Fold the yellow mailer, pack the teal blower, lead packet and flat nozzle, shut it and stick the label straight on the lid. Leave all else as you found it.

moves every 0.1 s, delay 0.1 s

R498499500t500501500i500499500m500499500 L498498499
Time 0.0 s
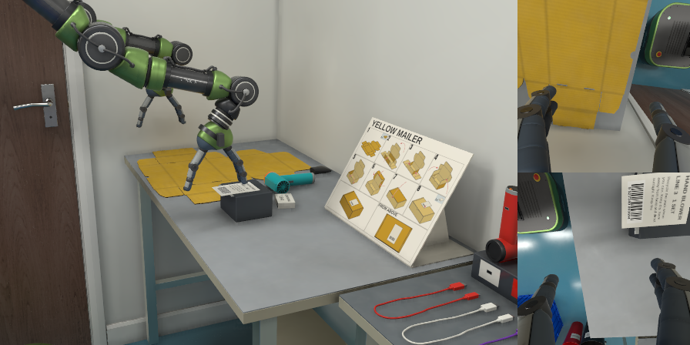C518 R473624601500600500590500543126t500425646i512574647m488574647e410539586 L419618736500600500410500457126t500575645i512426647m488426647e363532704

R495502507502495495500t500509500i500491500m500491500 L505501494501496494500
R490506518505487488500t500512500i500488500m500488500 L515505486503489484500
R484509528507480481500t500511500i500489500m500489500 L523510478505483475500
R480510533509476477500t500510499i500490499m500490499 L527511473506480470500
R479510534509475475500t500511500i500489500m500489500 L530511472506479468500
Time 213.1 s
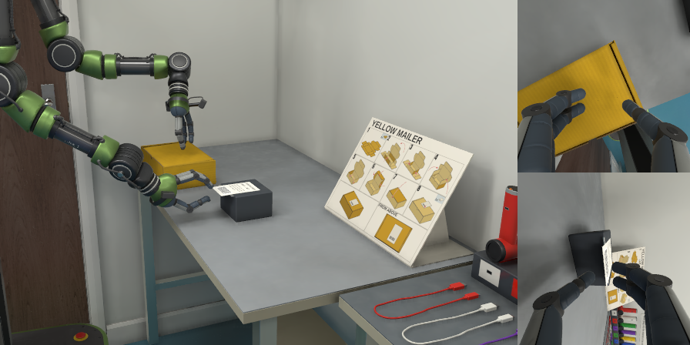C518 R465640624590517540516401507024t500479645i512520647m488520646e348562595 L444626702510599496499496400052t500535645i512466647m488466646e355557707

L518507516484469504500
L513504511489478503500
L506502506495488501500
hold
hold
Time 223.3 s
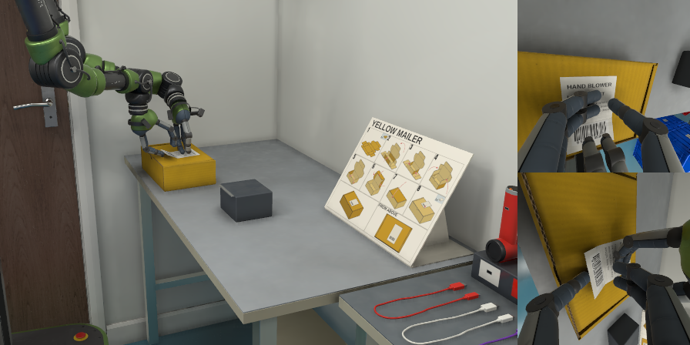C518 R427632708557578525572438532031t500473645i512521647m488521646e372557624 L442635712517593469539464415010t500515646i512488646m488488646e352558713

R490498495t500502500
R491499495t500504501 Li500486505m500487505
R489500493 L499506499500500500500
R486498492t500503500 Li500486504
R478495488 Lm500487504
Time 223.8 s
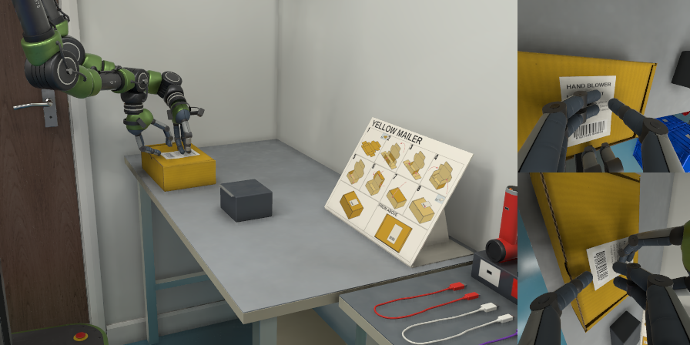C518 R422632706557579525572438532027t500477646i512521647m488521646e369558621 L442635712518593469539464415010t500515646i512487646m488487646e352558713

R473491481 L497506501i500486504
R482488467 L490506505
R496486452 L482506508i500485504m500486504
R509486442 L474505506
R514486439 L469506499
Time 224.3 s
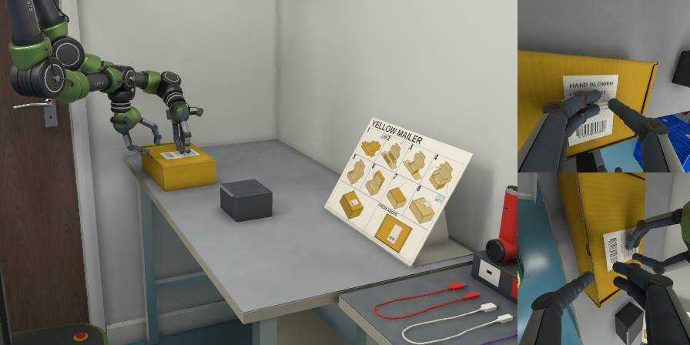C518 R416627694556579525572439532026t500478645i512521647m488521646e363562605 L440635714518593468539464415010t500515646i512487646m488487646e348559712

R515486438 L467506493i500485504
R514487442 L468507488m500486504
R509491458 L476507483
R505495479 L487507477
L499507475i500489503m500488503
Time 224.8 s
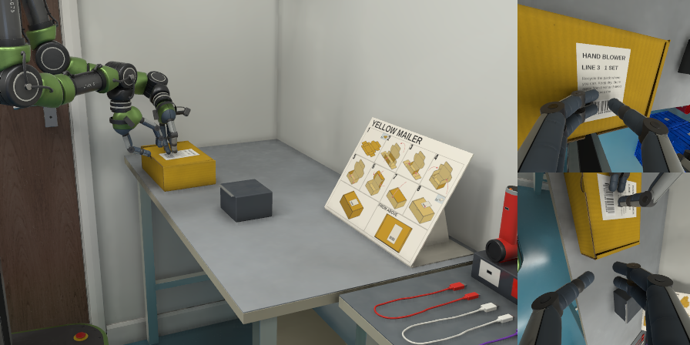C518 R422622671556579525572438532026t500478645i512521647m488521646e355562591 L430635711519593469539464415014t500515646i512483647m488484647e338561707

L507508475m500490503
R501500500 L515508485i500493503m500493503
L521508495i500495502m500495502
L526508504i500497502m500496502
L529507509i500496502m500496502
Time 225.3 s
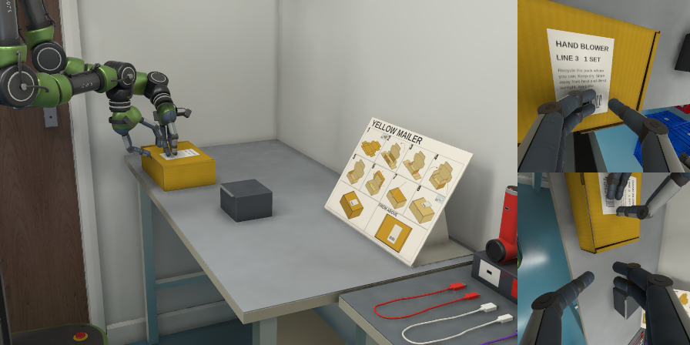C518 R421622670557579525572438532026t500478645i512521647m488521646e355562591 L434635705517594469539465415015t500515646i512482647m488482647e343560708

L529506512i500496502m500495502
L527506514
L520505518m500493503
L511504522m500492503
L500504525
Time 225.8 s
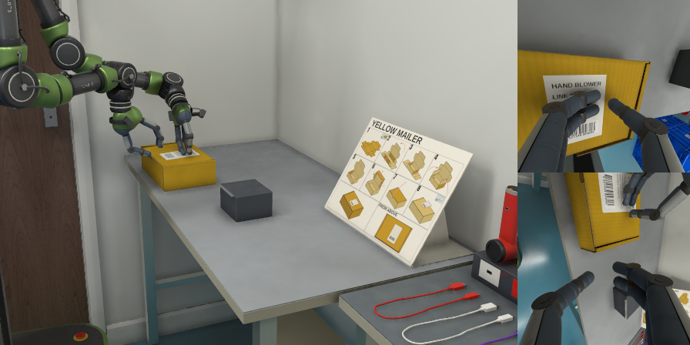C518 R422622670557579525572438532026t500478645i512521647m488521646e355562591 L445635710517593468539464415010t500515646i512488646m488488646e355557713

L493504526i500490504
L491504519m500489504
L493504511i500489504
Li500488504m500488504
Li500487504
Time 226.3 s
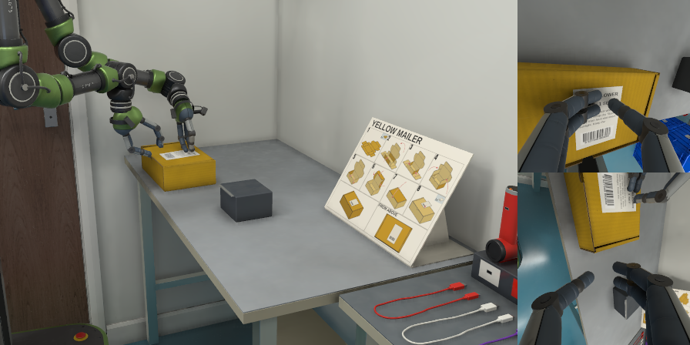C518 R422622670556579525572438532026t500478645i512521647m488521646e355562591 L444635718518593468539464415009t500515646i512489646m488489646e355556716

Lm500487504
Li500486504
Lm500486504
Rt500491500i500509499m500509500 L495496502501500499500t500507500i500478503m500478503
Rt500483500i500517499m500517500 L492481502503500495500t500516500i500466501m500467501
Ri500515500 L483469505504500492500t500523500i500461499m500458498
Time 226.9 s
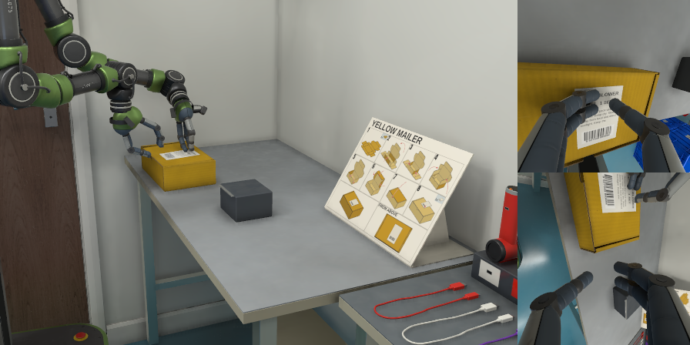C518 R422622670556579525572438532041t500470646i512528646m488528646e355562591 L443633718519593469538464415029t500521646i512475648m488475648e353557715

Ri500510500m500510500 L471463509505500489500i500465495m500464495
L458464514505500489500i500495498m500495498
L448469518505500489500i500509500m500511501
L444473521505500489500i500514501m500515501
L442476522505500489500i500509501m500510501
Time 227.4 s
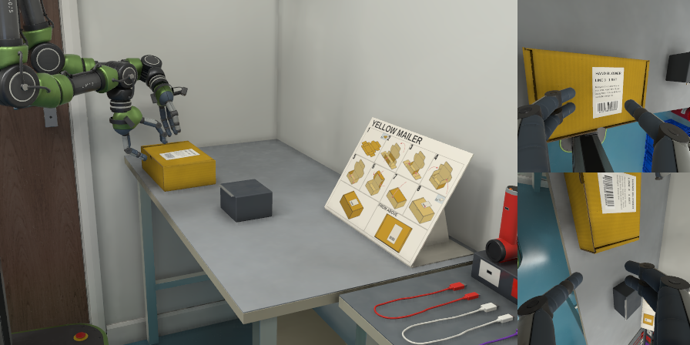C518 R422622670556579525572438532059t500461645i512538646m488538646e355562591 L427619724534591476533465412064t500539646i512457646m488457646e331562705

L452481518505500491500i500505500
L470488511
hold
hold
hold
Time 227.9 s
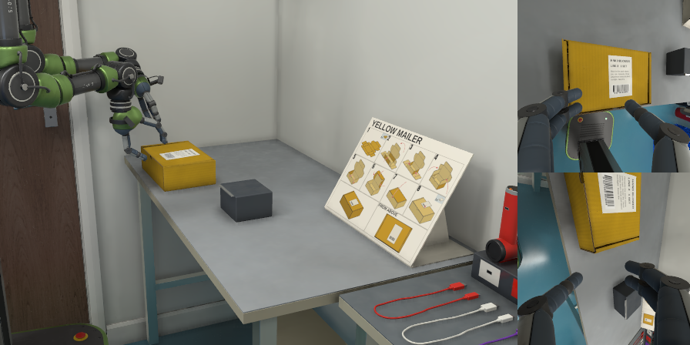C518 R422622670556579525572438532059t500461645i512538646m488538646e355562591 L415614729541589480530466411060t500539646i512462646m488462647e323562699

hold
hold
hold
R499500498
hold
hold
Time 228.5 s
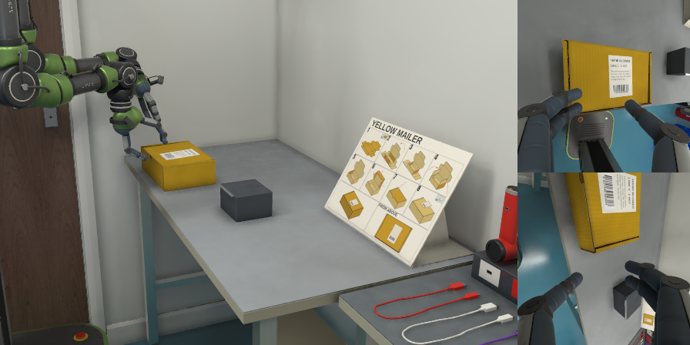C518 R422622670556579525572438532059t500461645i512538646m488538646e355562591 L415614729541589480530466411060t500539646i512462646m488462647e323562699

hold
hold
hold
hold
hold
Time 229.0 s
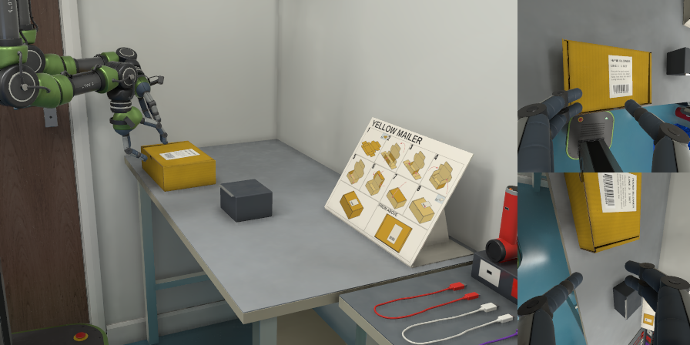C518 R422622670556579525572438532059t500461645i512538646m488538646e355562591 L415614729541589480530466411060t500539646i512462646m488462647e323562699

hold
hold
hold
hold
hold
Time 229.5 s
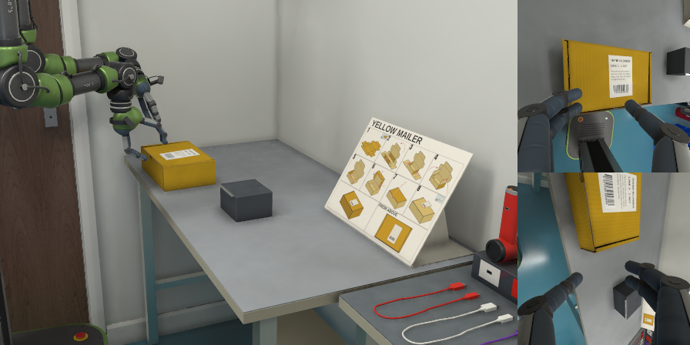C518 R422622670556579525572438532059t500461645i512538646m488538646e355562591 L415614729541589480530466411060t500539646i512462646m488462647e323562699

done
